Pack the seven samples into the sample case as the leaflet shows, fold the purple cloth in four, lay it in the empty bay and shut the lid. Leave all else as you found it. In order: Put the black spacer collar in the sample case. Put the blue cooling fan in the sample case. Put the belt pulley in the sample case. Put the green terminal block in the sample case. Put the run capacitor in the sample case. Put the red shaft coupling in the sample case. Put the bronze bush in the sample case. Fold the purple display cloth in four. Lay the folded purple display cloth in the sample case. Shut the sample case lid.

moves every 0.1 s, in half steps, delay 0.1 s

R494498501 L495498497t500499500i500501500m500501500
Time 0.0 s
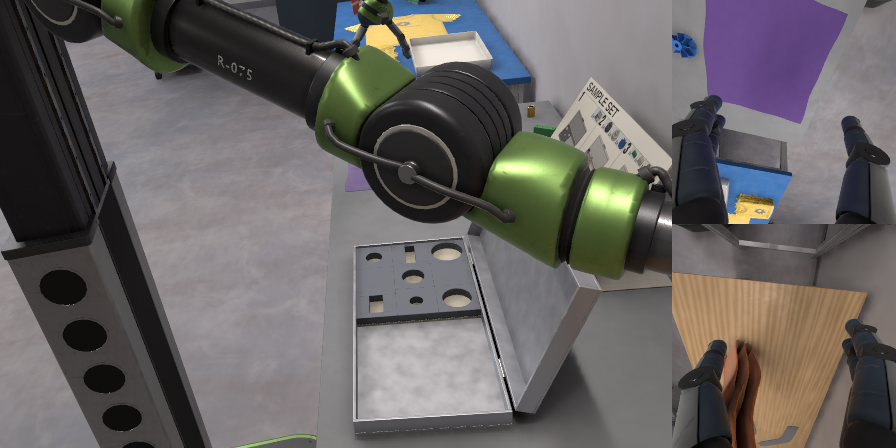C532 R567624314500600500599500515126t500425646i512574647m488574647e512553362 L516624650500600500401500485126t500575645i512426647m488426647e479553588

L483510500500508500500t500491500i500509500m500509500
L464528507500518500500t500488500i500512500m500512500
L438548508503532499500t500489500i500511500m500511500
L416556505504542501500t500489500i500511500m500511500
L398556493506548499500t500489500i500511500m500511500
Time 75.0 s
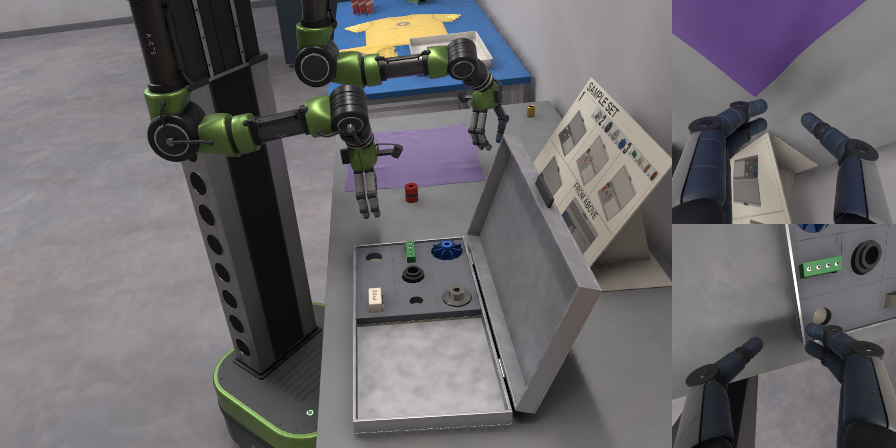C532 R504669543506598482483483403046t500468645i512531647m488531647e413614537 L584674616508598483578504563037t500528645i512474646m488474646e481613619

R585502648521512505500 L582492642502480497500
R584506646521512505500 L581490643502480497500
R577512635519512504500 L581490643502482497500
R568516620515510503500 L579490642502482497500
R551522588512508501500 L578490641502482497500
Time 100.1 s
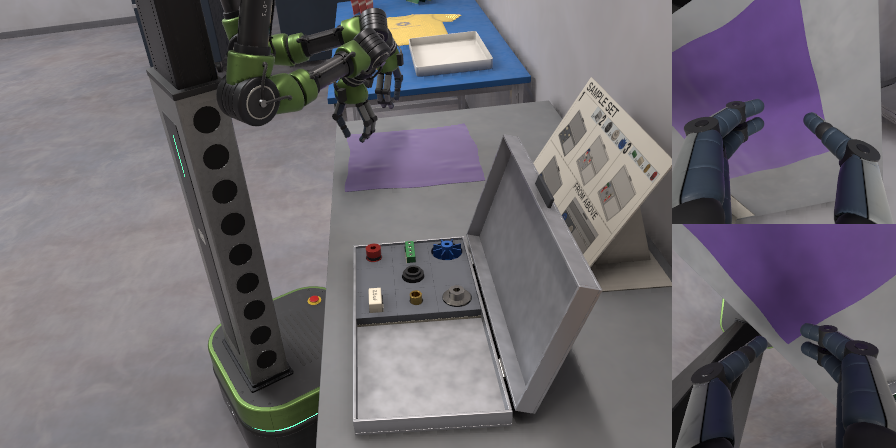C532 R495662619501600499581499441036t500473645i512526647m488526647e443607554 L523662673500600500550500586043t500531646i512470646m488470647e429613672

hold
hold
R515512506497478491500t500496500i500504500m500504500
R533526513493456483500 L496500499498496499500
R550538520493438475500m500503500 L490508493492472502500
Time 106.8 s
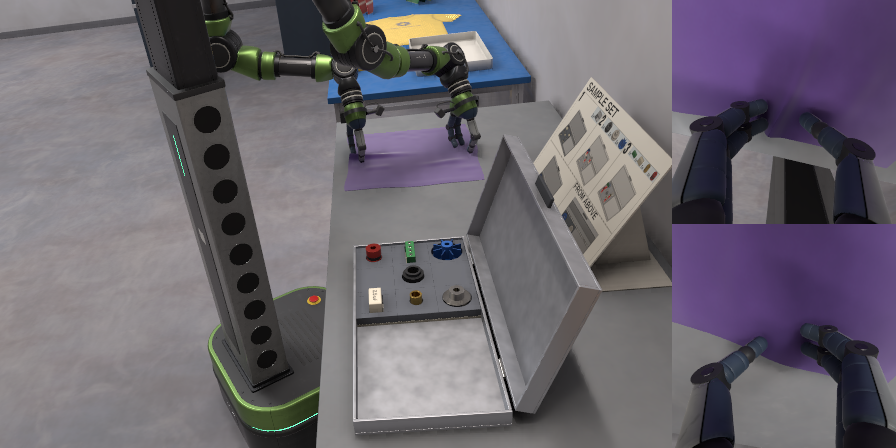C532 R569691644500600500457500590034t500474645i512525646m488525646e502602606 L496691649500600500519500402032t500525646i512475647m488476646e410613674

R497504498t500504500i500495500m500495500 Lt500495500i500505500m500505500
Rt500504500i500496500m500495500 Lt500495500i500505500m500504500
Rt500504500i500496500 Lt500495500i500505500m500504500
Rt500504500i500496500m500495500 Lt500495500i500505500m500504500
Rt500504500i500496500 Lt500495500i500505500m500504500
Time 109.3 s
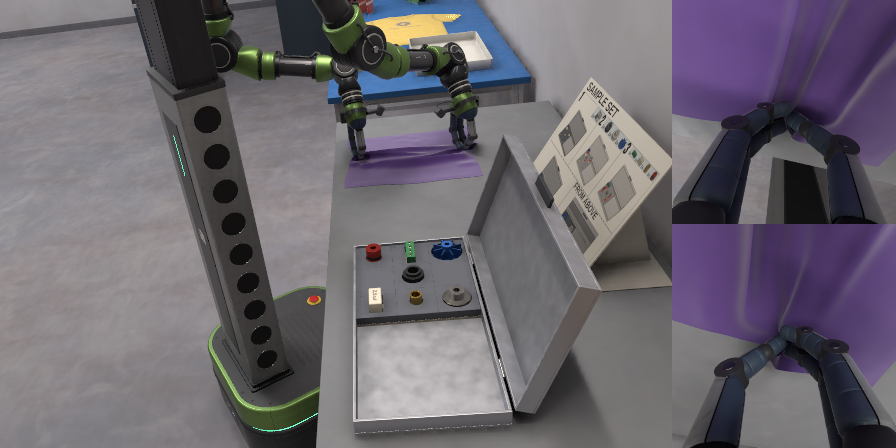C532 R569691644500600500457500590000t500494645i512503646m488504647e502603606 L496691649500600500519500402000t500511645i512498646m488498646e410613675

hold
R499504497
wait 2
R497476498501500498500 L497476501501500498500
R496444502502500497500 L498446503
R496408512505500493500 L500410510499500494500
R497390522505500493500i500479488 L500392522498500492500t500474485
R498384535506500492500 L501386537498500489500
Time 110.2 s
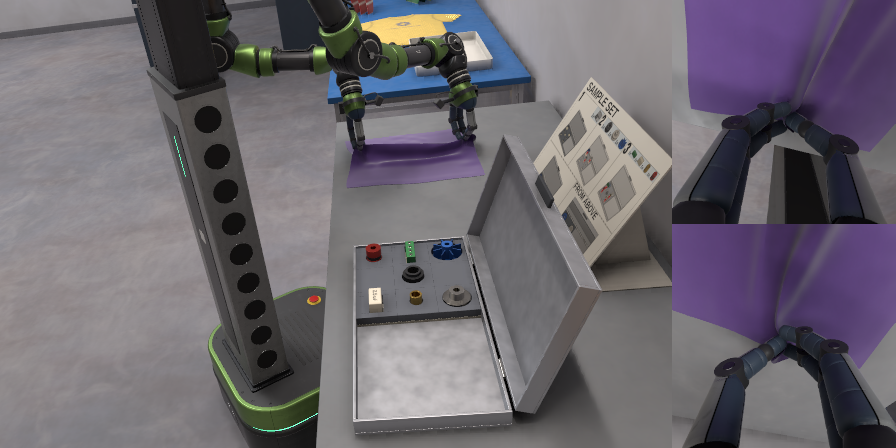C532 R569679645503600502457499590000t500494645i512503646m488504647e498605603 L496679651503600499519499402000t500510645i512499646m488498646e406613675

R500386549506500492500 L501388552499500487500
R503392563507500490500 L505394564501500488500
R505400574508500491500 L505400574501500488500
R504410578508500491500 L505410577504500488500
R504420576508500491500 L504420576504500488500
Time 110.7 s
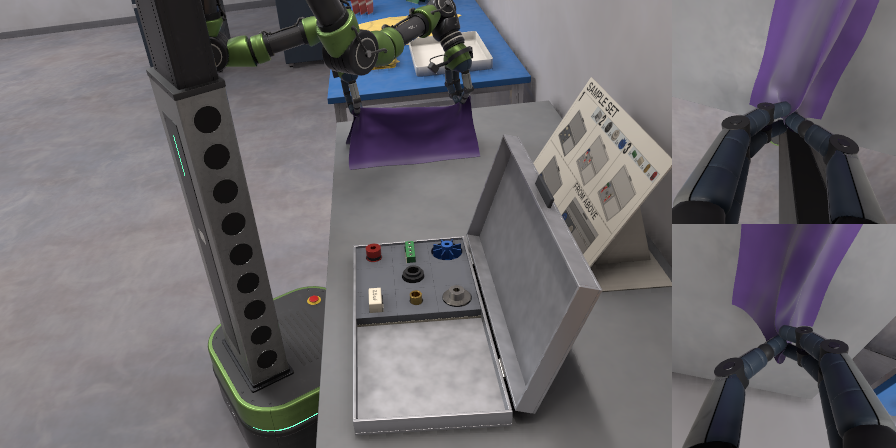C532 R570659657509599507457498590000t500494645i512503646m488504647e497605605 L497659662511599498518496402000t500510645i512499646m488498646e402612673

R502436564507500493500 L502438564504500491500
R502452550506500495500 L502454550505500493500
R501472530 L501472530
R499490509 L500488510
R497512476 L497512476499500502500
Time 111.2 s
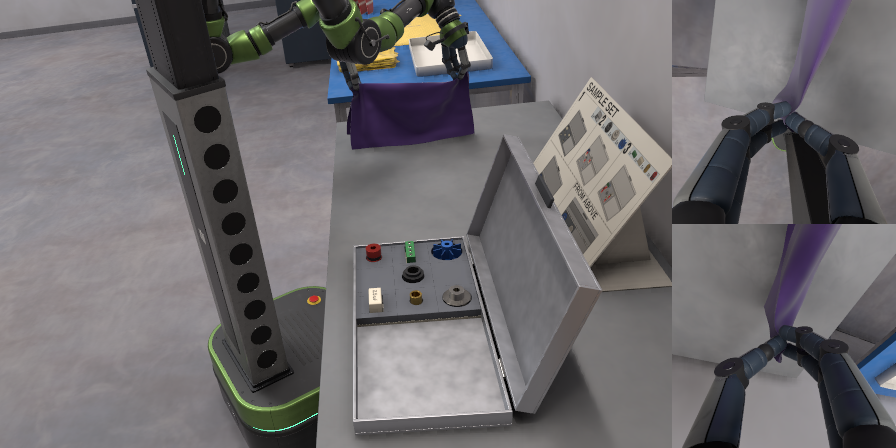C532 R571648668513599511457496590000t500494645i512503646m488504647e500601613 L498648674517599501518498402000t500510645i512499646m488498646e404613670

R496532446499500502500 L493534447498500503500
R492554419495500504500 L491556418497500505500
R491568404494500505500 L490570406497500508500
R490580401494500505500 L490580401496500509500
R490588401493500507500 L490586401498500511500
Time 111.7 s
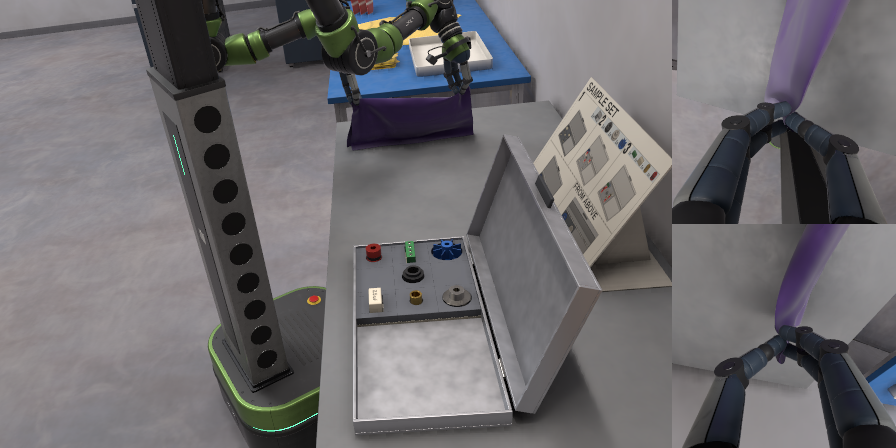C532 R570659653510599508457497590000t500494645i512503646m488504647e496606603 L497659659512599499518497402000t500510645i512499646m488498646e401612673

R491590404493500507500 L491590404498500511500
R493592405490500508500 L491592404498500511500
R493590405493500507500 L491592404500500510500
R491588404493500507500 L492590402500500510500
R491580404494500508500 L489584403502500508500
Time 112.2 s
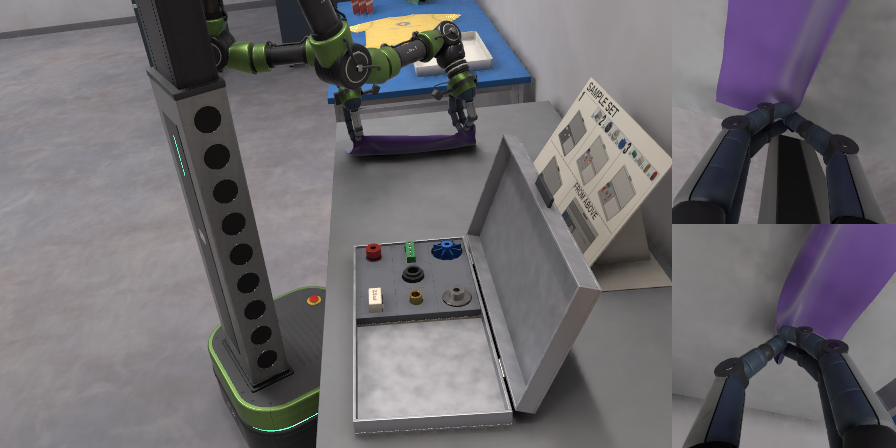C532 R568678634504600503457499590000t500494645i512503646m488504647e492609594 L495678639504600500519499402000t500510644i512499646m488498646e406613676

R491572407495500507500 L490574406502500508500
R494558421497500505500 L490558420
R494542438498500503500 L490544437501500506500
R497524462 L493524461
R498510482497500501500 L495512482
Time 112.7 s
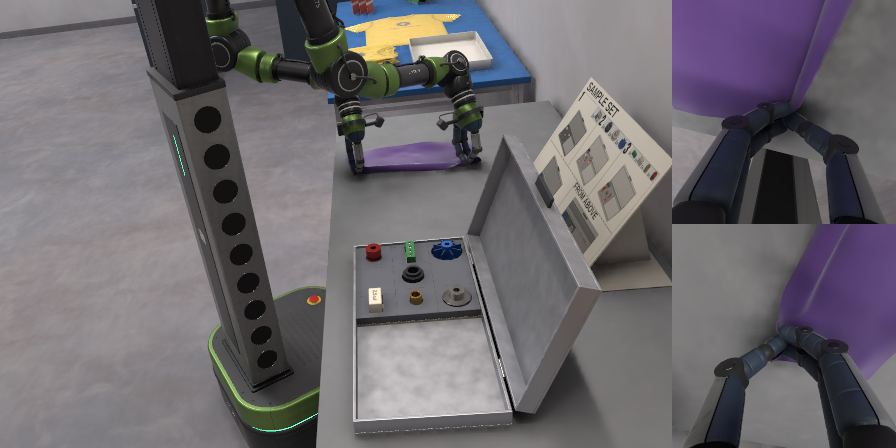C532 R567690618500600500457500590000t500494645i512503646m488504647e489611589 L494690624499600501519501402000t500509644i512499646m488498646e414614675

R499502494
hold
hold
R498498499
hold
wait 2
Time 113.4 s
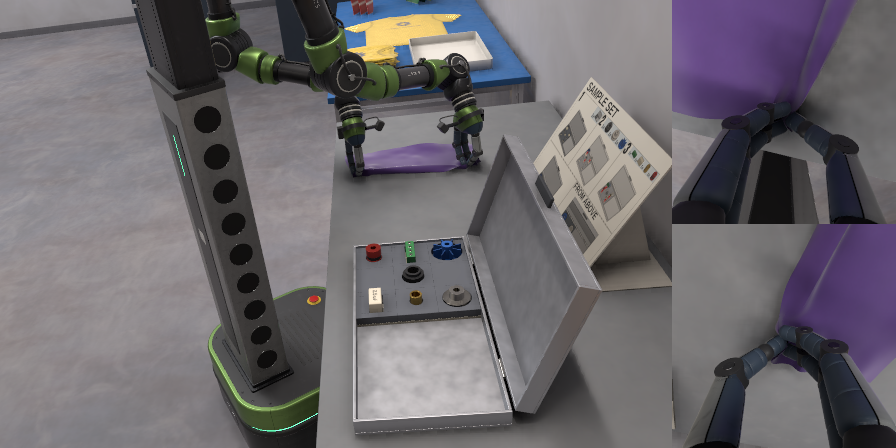C532 R567690617500600499457501590000t500494645i512503646m488504647e489611589 L494691623499600501519501402000t500509644i512499646m488498646e415614675

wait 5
Rt500523486i500483490m500481489 Lt500478488i500516491m500515491
Rt500508495i500497496m500496496 Lt500492495i500502497m500502497
Rt500491500i500511500m500511500 Lt500506500i500487500m500487500
Rt500486501i500515500m500515500 Lt500511501i500483501m500484501
Rt500483502i500516501m500516501 Lt500513502i500481501m500483501
Rt500490501i500510501m500509500 Lt500508502i500484501m500490501
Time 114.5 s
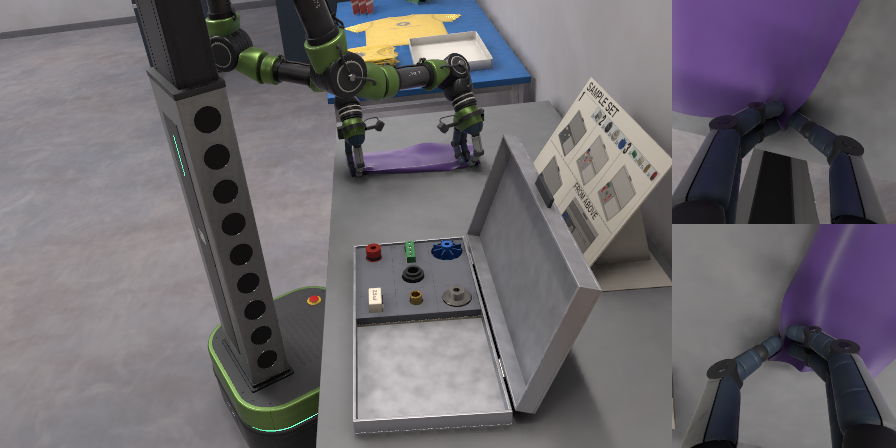C532 R567690617500600499457501590016t500483645i512516646m488516646e489611589 L494691623499600501519501402016t500518645i512485646m488484646e415614675

Rt500497500i500503500m500503500 Lt500503501i500491501m500497501
hold
R497480501i500499500 L498482499t500499500i500500501
R499454502t500499500i500501500m500501500 L497452501t500501500i500499500m500499500
R493426503502494501500t500490500i500510500m500510500 L505424506498498499500t500510500i500493500m500490500
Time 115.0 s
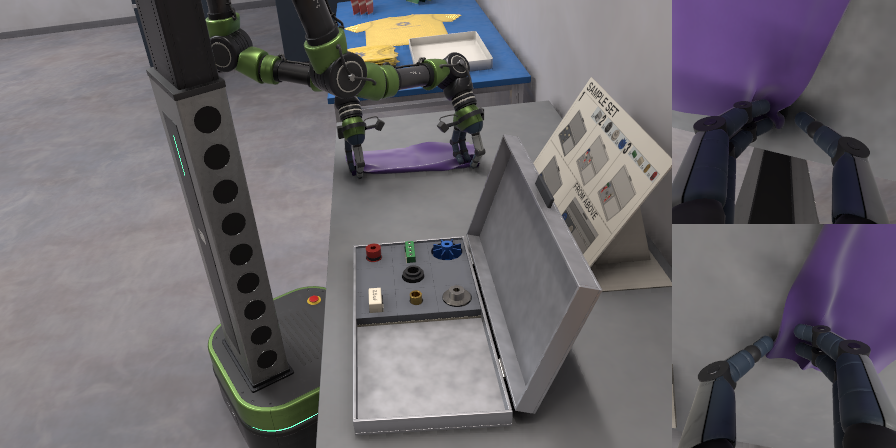C532 R567688617500600499457501590023t500479645i512519646m488519646e489611589 L493688623499600501519501402025t500521646i512477647m488481647e414614675

R484410501503484499500i500511500m500511500 L516408516498492499500m500489500
R467420502503468499500m500509500 L532424532498484499500
R451446500501452498500 L548452547499476502500
R440470502501442498500 L561478559498468503500
R433482502503436499500t500499500 L568488564496460502500
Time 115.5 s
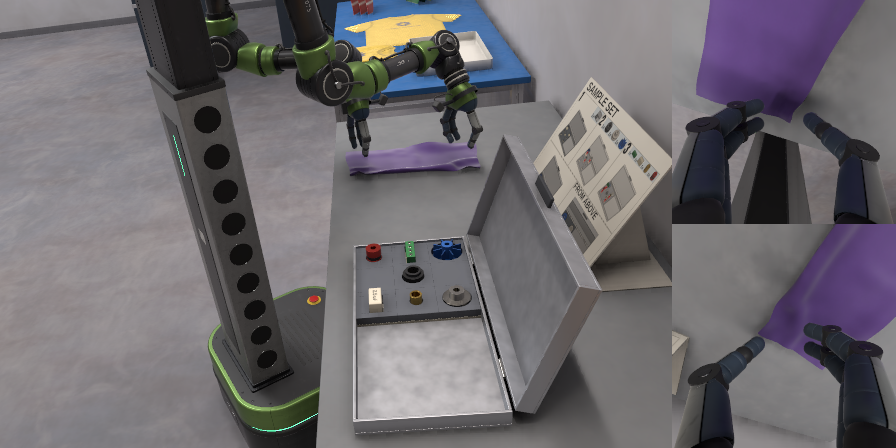C532 R562674618501600501440500580043t500470645i512530646m488530646e481613584 L499675629499600499528499404044t500531646i512470647m488470647e413614675

R430484503503434499500 L577488565496452499500
R429482504502434501500 L583486562497444501500
R424482508500434500500 L593482559497440501500
R420484513498434499500 L601480555500440500500
R413486520498436499500 L599474546503444499500
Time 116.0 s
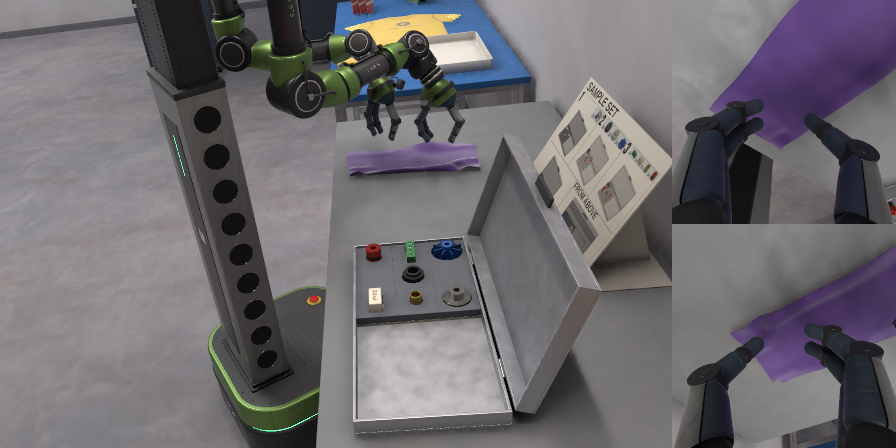C532 R546670619500600501408499540044t500469645i512530646m488530646e463613571 L519672643499600495564497424044t500531646i512470647m488470647e423613673

R407484526497440501500 L589472537507450497500
R418494524499452502500 L566484524508462498500
R441510518500468500500 L541504514507476497500
R467520509500484500500 L520516506504488498500
L507514505
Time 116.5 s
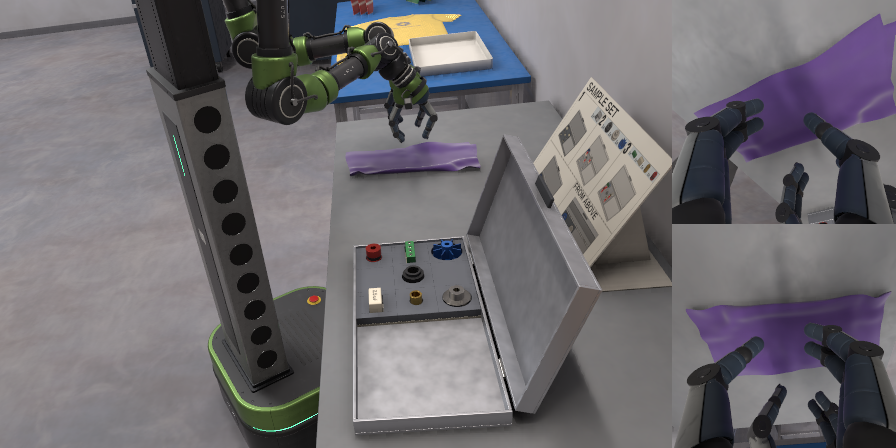C532 R531670623500600500400500509044t500469645i512530646m488530646e456611561 L532670648500600499582500443044t500531646i512470647m488470647e433612671

L501506503501498498500
hold
hold
hold
hold
R496520495 L499520494500502500500
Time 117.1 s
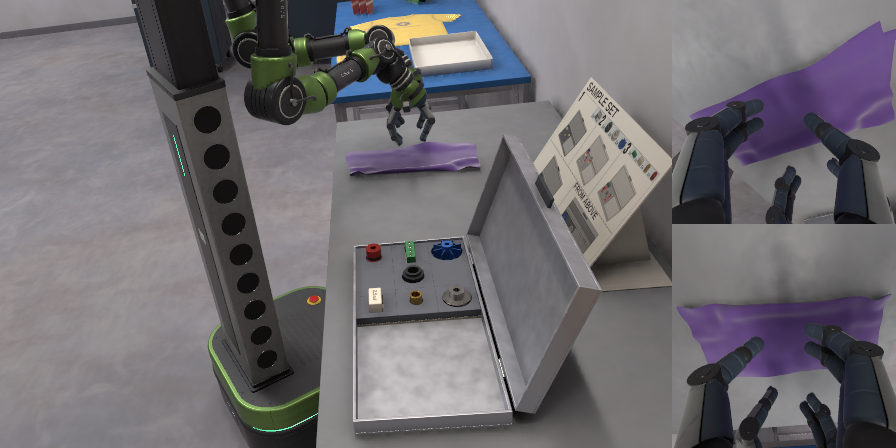C532 R531671623500600500400500508044t500469645i512530646m488530646e455611561 L533671649501600500582499443044t500531646i512470647m488470647e433612671

R497542491500502500500 L501542488502504501500
R496568485500504500500 L503566485
R499576484 L503576485502504501500
R497572486500504500500 L502572489
R498560492 L500560493
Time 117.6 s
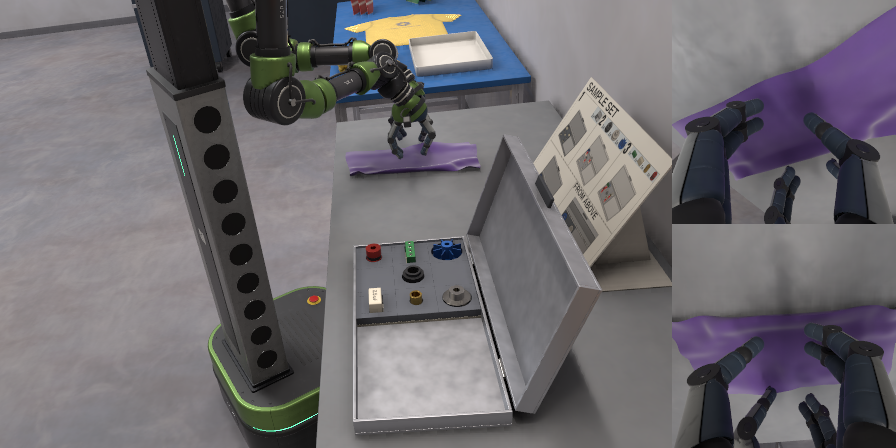C532 R531684621499600500401499510044t500469645i512530646m488530646e455611561 L534684646499600500581501441044t500531646i512470647m488470647e436612671

R498546496 L498544496
R497534498 L498532499
R497520498501500498500 L498520499
hold
hold
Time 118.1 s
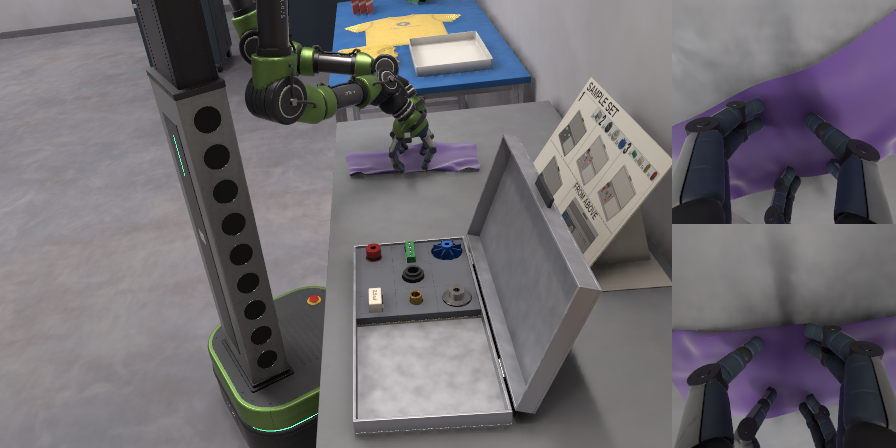C532 R531691620500600500401500511044t500469645i512530646m488530646e456611562 L534690646500600500581501441044t500531646i512470647m488470647e438611670

L497500501
R499498502 Li500501500
hold
R499500502 L497502501
R497502501 Lm500501500
R497506501 L497504501
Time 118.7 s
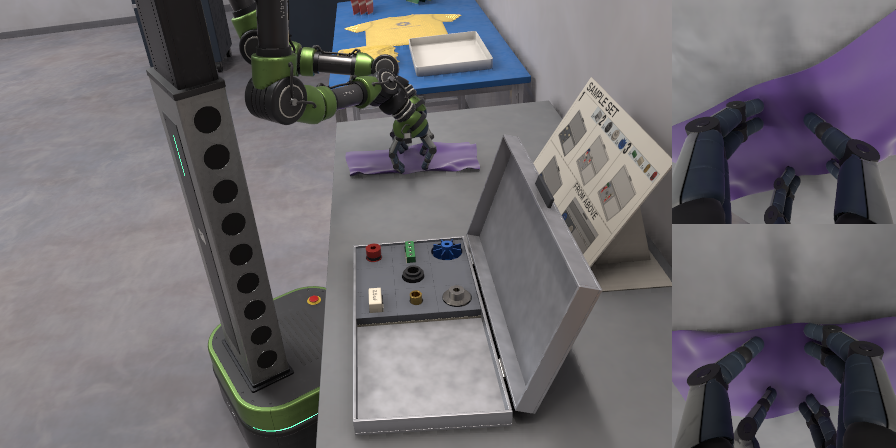C532 R531691620500600500401500511044t500469645i512530646m488530646e456612562 L534691646499600500581501441044t500531646i512470647m488470647e438611670

R497506501 Lm500501500
R498508499t500505500i500496500m500495500 L497506501498502499500t500494500i500505500m500506500
hold
R498506499i500496500 Li500505500
Rt500505500i500496500m500496500 L498504499500500500500t500494500i500505500m500505500
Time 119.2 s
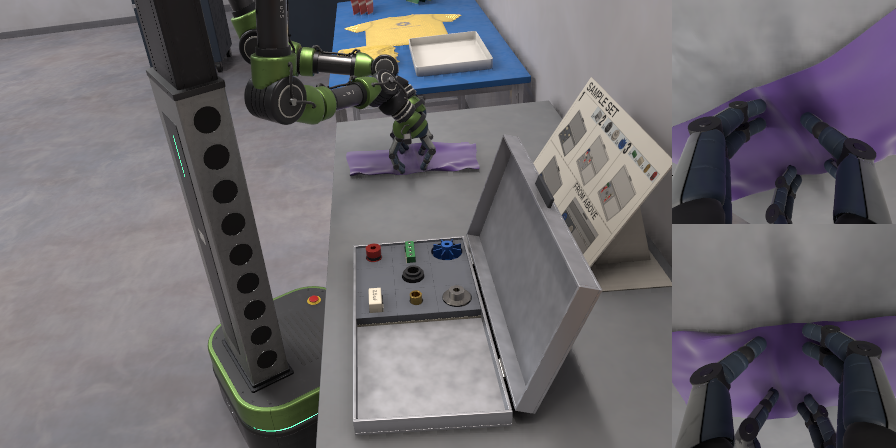C532 R531691620500600501401500511037t500473645i512527646m488527646e456611562 L533691646500600500580500441035t500526646i512474647m488474647e438611670

Rt500505500i500496500m500496500 Lt500494500i500505500m500505500
Rt500505500 Lt500494500i500505500m500505500
Rt500505500i500496501m500496501 L500506500t500494500i500505500m500505500
R498504499t500505500i500496501 Lt500494499i500504500m500505500
Rt500505500m500496500 L497504501t500494499i500504500
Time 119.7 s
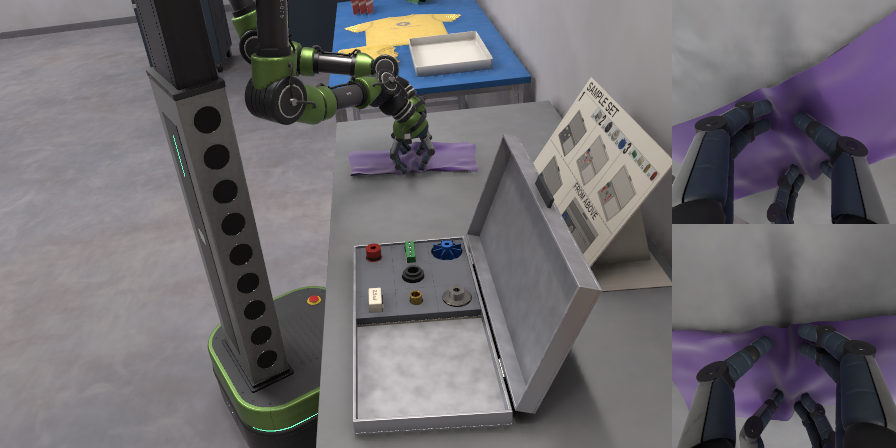C532 R531691620500600501401500511026t500479645i512522646m488523646e456612562 L534691646500600500581501441021t500518646i512480646m488480646e438611670

Rt500505500i500495500m500495500 L497504501t500494499i500504500m500504500
Rt500505500i500495500m500495500 Lt500495500m500504500
Rt500505500i500495500 Lt500496500i500504500m500504500
Rt500505500i500496500m500496500 Lt500495500m500504500
Rt500505500i500496500m500496500 L497506501t500495500i500504501m500504501
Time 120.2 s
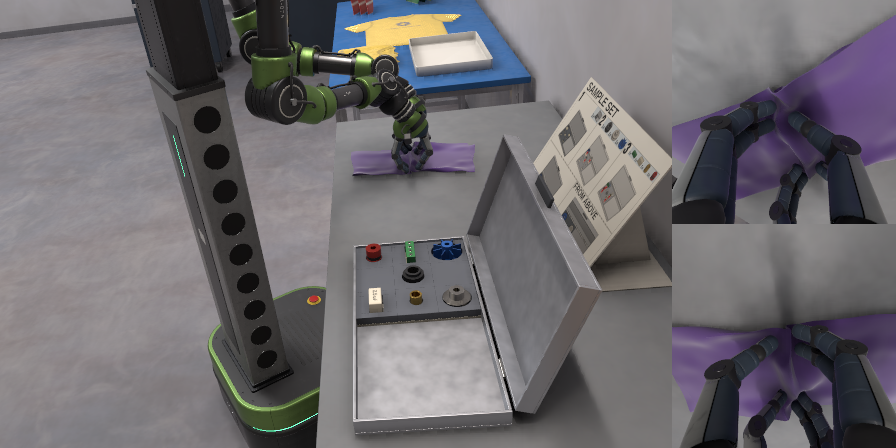C532 R531691621500600501401500511014t500486646i512516646m488518646e456612562 L534691646500600500581500441012t500513646i512484646m488484646e438611670

Rt500505500i500496500m500496500 Lt500494500m500504501
R497506498t500505500i500496500m500496500 L497506501t500499499i500504500m500505500
Rt500506500i500496500m500496500 Li500505500m500506500
Rt500501499i500495500m500495500 Lt500500499i500505500m500506499
Ri500495500 Li500505500m500506500
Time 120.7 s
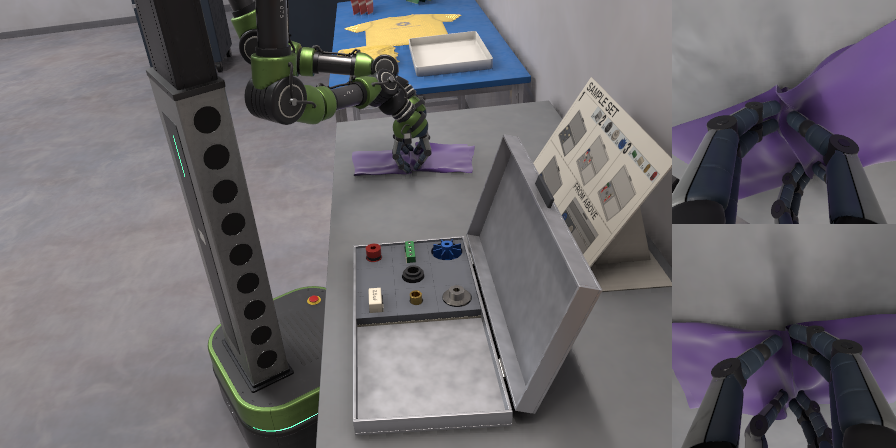C532 R531691621500600501401500511007t500490646i512514647m488515647e456612562 L534691646500600500581500441006t500512646i512489646m488489647e438611670

Rt500500499i500494500m500495500 Lt500499500i500505500m500506500
Ri500494500m500495500 L497504501i500505500
Rt500501500i500494500m500495500 Li500505500m500500499
R499506497i500494500m500495500 Li500505500
Ri500494500m500494500 L500506500i500505500m500498500
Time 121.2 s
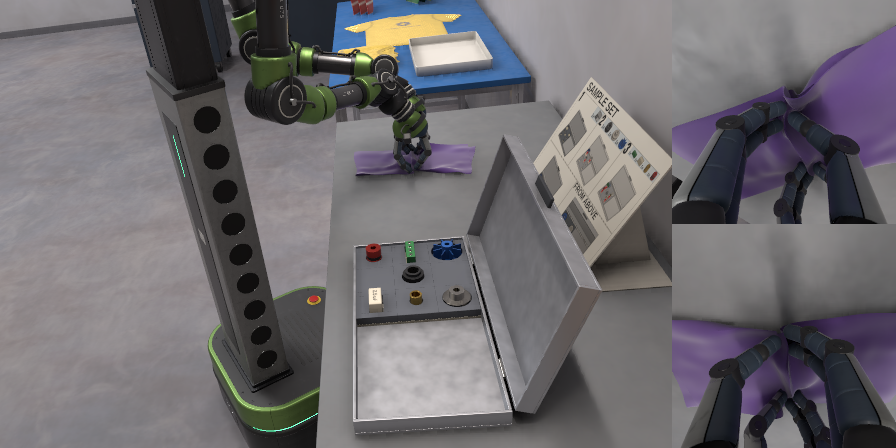C532 R531691621500600501401500511004t500488646i512507647m488510647e456612562 L533691646500600500581500441003t500513646i512495647m488492646e438611670

Ri500494500m500494500 Lt500498499i500501500m500500501
R499506497i500499499m500493499 Lt500487494i500507496m500508497
Rm500493499 Lt500478489i500515492m500516493
R499506497t500503499i500497499m500497499 Lt500472483i500520488m500521489
Rt500513494i500488495m500491495 L497504501t500477486
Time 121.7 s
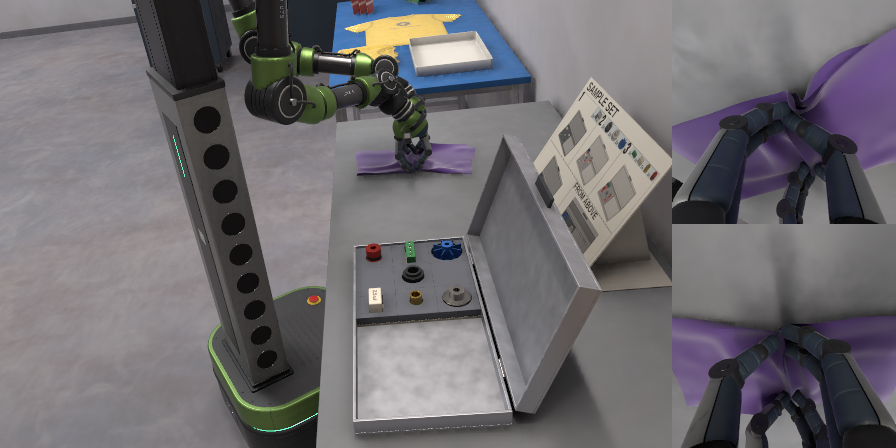C532 R531691621500600501401500511002t500487646i512506647m488506648e456612562 L534691646500600500581500441000t500506643i512500645m488494646e438611670

Rt500523488i500481491m500483491 L497506501i500516490
Rt500529483i500476487m500478488 Lt500480488
hold
L497504501
R498506496i500479488
hold
L497506501
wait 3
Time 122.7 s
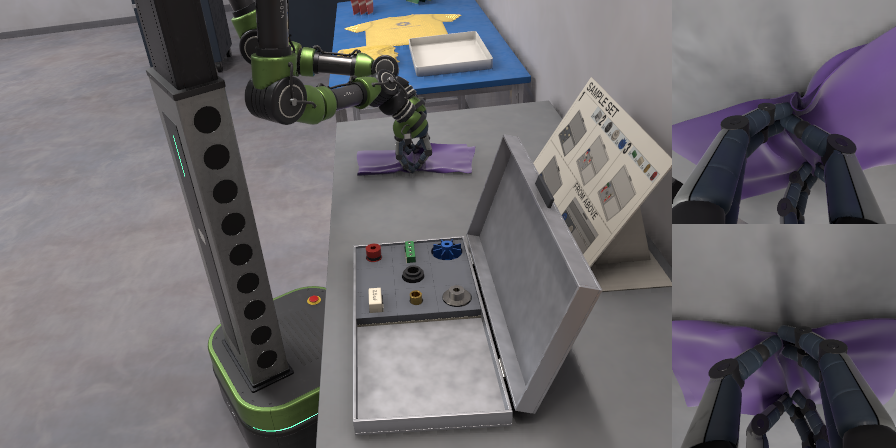C532 R531691621500600501401500510000t500489645i512502646m488504646e456612562 L534691646500600500581500441000t500505642i512501644m488494645e438611670

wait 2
L497494501t500484491i500512493m500515492
L497490501t500500498i500495499m500500497
L497486501t500519503i500480502m500483501
R497506498 L497484501t500526504i500474503m500477503
L499484502t500525504i500475503m500476503
L500488500i500484501m500486501
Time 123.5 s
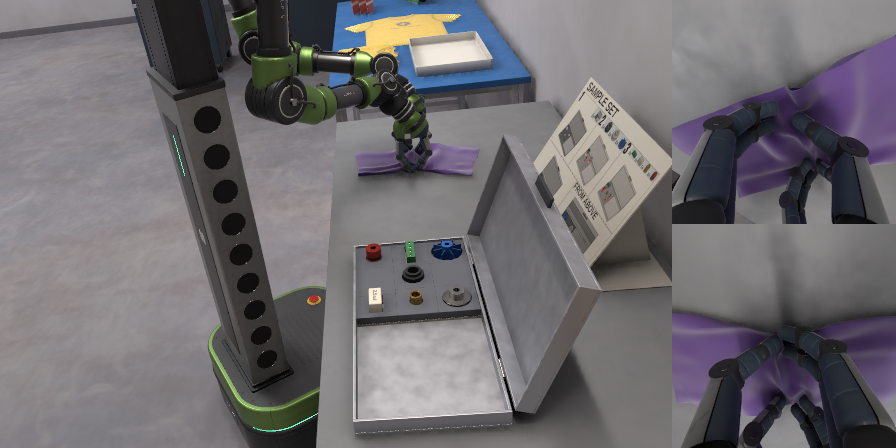C532 R531691621500600501401500511000t500489645i512502646m488503646e456612562 L533689646500600500580500441031t500526645i512478646m488477646e437611670

hold
Lt500502500
L498498499
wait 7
L500506500
L500514500
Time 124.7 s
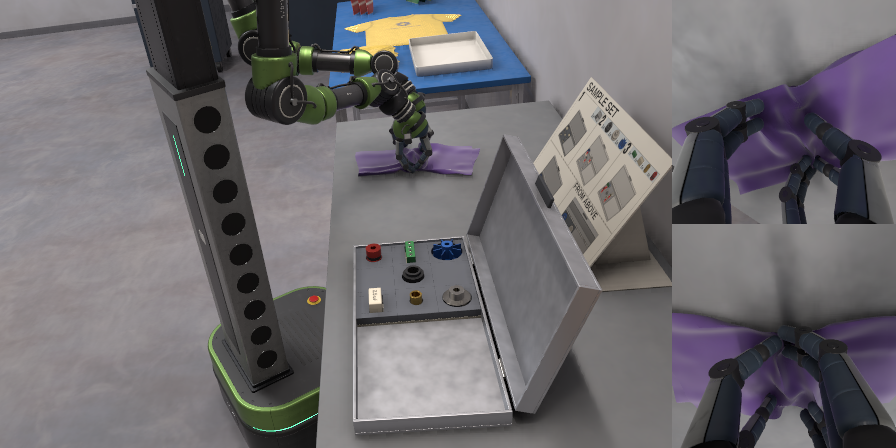C532 R531691621500600501401500511000t500489645i512502646m488503646e456612562 L533688646500600500581500441044t500531645i512470646m488470647e437611670

L499520502
L497518501
L497512501
hold
hold
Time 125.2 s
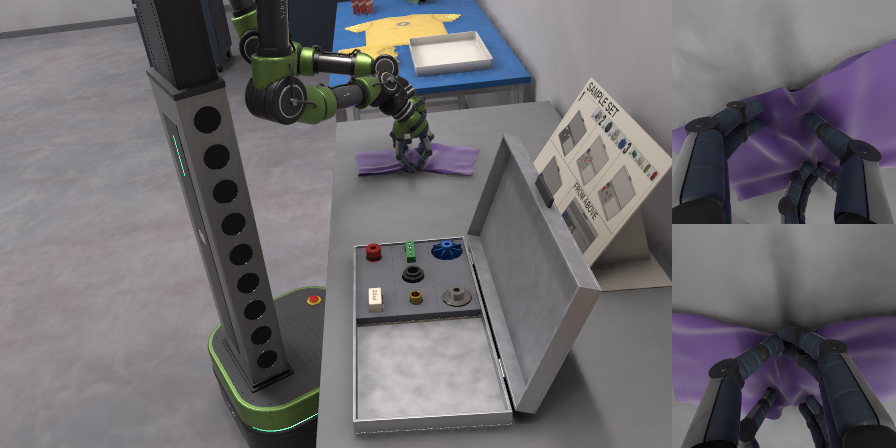C532 R531691621500600501401500511000t500489645i512502646m488503646e456612562 L534691646500600500581500441044t500531645i512470646m488470646e438611670

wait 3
L497506501m500500501
hold
Lt500495500i500505500m500504500
hold
Lm500505500
Lt500496500i500505500
L496504499t500496500m500504500
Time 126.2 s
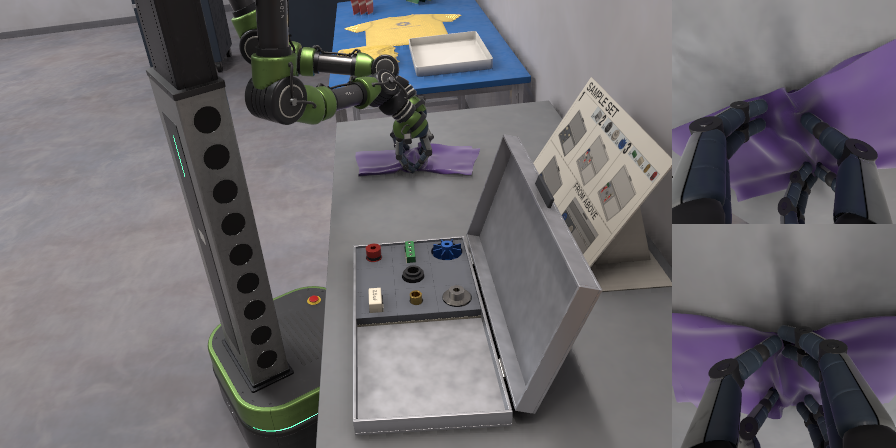C532 R531691621500600501401500511000t500489645i512502646m488503646e456612562 L534691646500600500581500441036t500527645i512475646m488473646e438611670

Lt500495500i500504500
L496506499i500505500m500504501
Lt500495500
Lt500495500i500505500m500504500
Lt500495500i500505500m500504500
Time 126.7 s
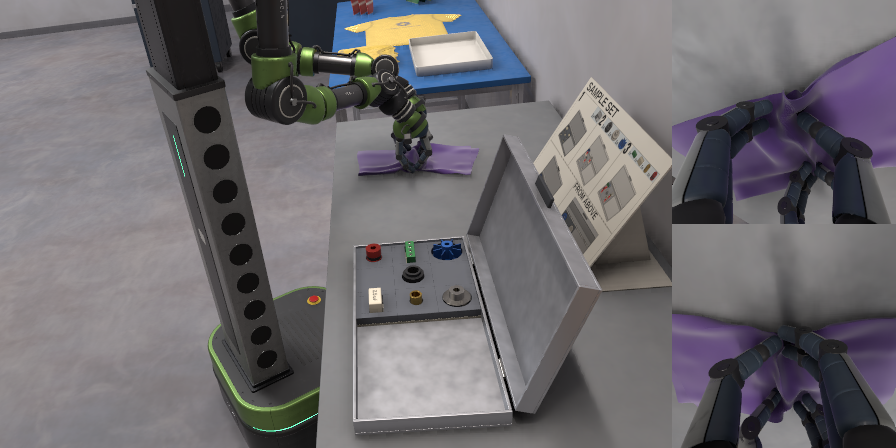C532 R531691621500600501401500511000t500489645i512502646m488503646e456612562 L534691646500600500581500441026t500522646i512480646m488477646e438611670

L497506501t500495500i500505500m500504500
Lt500495500i500505500m500504500
L496506502500500500500t500494500i500505500m500504501
L494506501t500494500i500505500m500504501
L494506501t500499499i500505500m500504500
